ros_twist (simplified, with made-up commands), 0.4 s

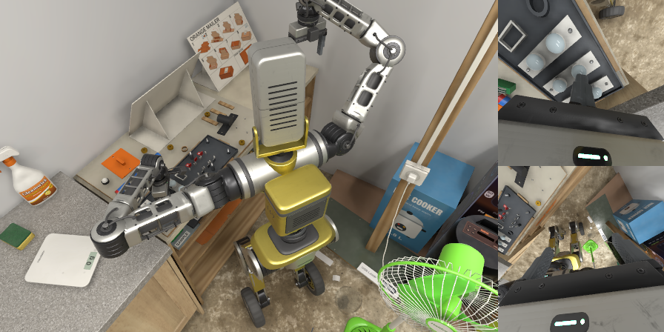R 318 -249 438, 0 0 -100, 0 -100 0, 110. L 250 356 72, 0 0 -100, -94 34 0, 0. Base. Camera -504 320 1088, 58 -23 -78, -43 -90 -6

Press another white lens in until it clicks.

right_twist: {linear: {x: 0.000, y: 0.000, z: 0.000}, angular: {x: 0.00, y: 0.00, z: 0.00}}
right_gripper: {position: 0.110}
left_twist: {linear: {x: -0.062, y: 0.108, z: -0.016}, angular: {x: 0.00, y: 0.00, z: 0.00}}
left_gripper: {position: 0.000}
cmd_vel: {linear: {x: 0.000, y: 0.000}, angular: {z: 0.000}}
